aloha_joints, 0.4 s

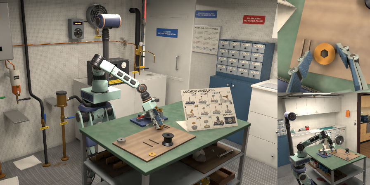R joints 40 62 61 102 95 -32 35, 654 78 908, 45 22 -87, 45 -89 0, 69. Torso joints 393. Base. Camera 1873 -1194 1640, -72 64 -28, 66 75 3
[0.702, 1.090, 1.064, 1.782, 1.661, -0.564, 0.616, 0.50, 0.393, 0.000, 0.000, 0.000]

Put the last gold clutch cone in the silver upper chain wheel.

[0.703, 1.090, 1.065, 1.782, 1.662, -0.564, 0.615, 0.33, 0.393, 0.000, 0.000, 0.000]
